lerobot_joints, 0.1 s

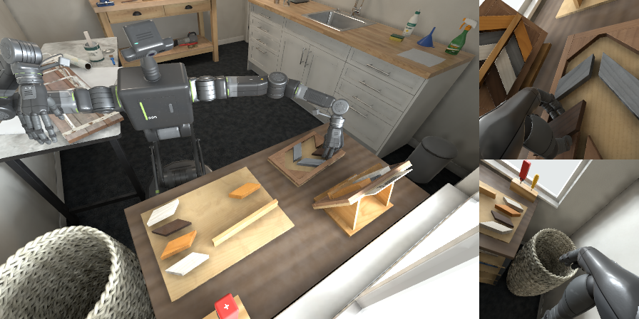R joints 143 75 -70 126 -74 109 -126, 327 -301 315, 0 0 -100, 100 0 0, 96, tips 15 -12 123, 21 106 124, 4 106 125, -13 107 122, -28 104 102. L joints 120 83 -116 40 124 -76 -69, 398 725 31, -14 6 -99, -91 37 16, 35, tips 15 -21 124, 24 -71 125, 6 -71 125, -10 -42 56, -22 -42 51. Torso joints 157. Base. Camera 1029 107 794, -65 20 -73, 26 96 3
{"right_j1.pos": 143.4, "right_j2.pos": 75.3, "right_j3.pos": -69.9, "right_j4.pos": 126.3, "right_j5.pos": -73.7, "right_j6.pos": 109.0, "right_j7.pos": -126.0, "right_grip.pos": 100, "right_thumb_x.pos": 15.0, "right_thumb_y.pos": -12.0, "right_thumb_z.pos": 123.1, "right_index_x.pos": 21.1, "right_index_y.pos": 105.7, "right_index_z.pos": 124.2, "right_middle_x.pos": 3.9, "right_middle_y.pos": 106.3, "right_middle_z.pos": 125.3, "right_ring_x.pos": -12.5, "right_ring_y.pos": 106.7, "right_ring_z.pos": 121.6, "right_little_x.pos": -28.1, "right_little_y.pos": 104.4, "right_little_z.pos": 102.2, "left_j1.pos": 120.1, "left_j2.pos": 82.5, "left_j3.pos": -116.2, "left_j4.pos": 40.5, "left_j5.pos": 123.6, "left_j6.pos": -75.5, "left_j7.pos": -69.3, "left_grip.pos": 37, "left_thumb_x.pos": 15.4, "left_thumb_y.pos": -21.0, "left_thumb_z.pos": 124.2, "left_index_x.pos": 23.8, "left_index_y.pos": -71.0, "left_index_z.pos": 125.4, "left_middle_x.pos": 6.0, "left_middle_y.pos": -71.3, "left_middle_z.pos": 125.2, "left_ring_x.pos": -10.0, "left_ring_y.pos": -42.2, "left_ring_z.pos": 55.8, "left_little_x.pos": -21.9, "left_little_y.pos": -42.0, "left_little_z.pos": 51.0, "t1.pos": 157.4, "forward.pos": 0.0, "left.pos": 0.0, "turn_left.pos": 0.0}

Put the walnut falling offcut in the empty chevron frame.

{"right_j1.pos": 143.5, "right_j2.pos": 75.3, "right_j3.pos": -69.9, "right_j4.pos": 126.3, "right_j5.pos": -73.7, "right_j6.pos": 109.0, "right_j7.pos": -126.0, "right_grip.pos": 100, "right_thumb_x.pos": 14.9, "right_thumb_y.pos": -12.0, "right_thumb_z.pos": 123.1, "right_index_x.pos": 21.1, "right_index_y.pos": 105.6, "right_index_z.pos": 124.3, "right_middle_x.pos": 3.9, "right_middle_y.pos": 106.3, "right_middle_z.pos": 125.3, "right_ring_x.pos": -12.6, "right_ring_y.pos": 106.7, "right_ring_z.pos": 121.6, "right_little_x.pos": -28.2, "right_little_y.pos": 104.3, "right_little_z.pos": 102.2, "left_j1.pos": 120.6, "left_j2.pos": 82.2, "left_j3.pos": -115.8, "left_j4.pos": 39.7, "left_j5.pos": 123.1, "left_j6.pos": -76.4, "left_j7.pos": -69.4, "left_grip.pos": 39, "left_thumb_x.pos": 15.4, "left_thumb_y.pos": -20.9, "left_thumb_z.pos": 124.0, "left_index_x.pos": 23.8, "left_index_y.pos": -73.1, "left_index_z.pos": 125.4, "left_middle_x.pos": 5.9, "left_middle_y.pos": -72.5, "left_middle_z.pos": 125.1, "left_ring_x.pos": -10.0, "left_ring_y.pos": -41.6, "left_ring_z.pos": 55.7, "left_little_x.pos": -21.3, "left_little_y.pos": -41.2, "left_little_z.pos": 51.7, "t1.pos": 157.4, "forward.pos": -0.1, "left.pos": 0.2, "turn_left.pos": 0.0}
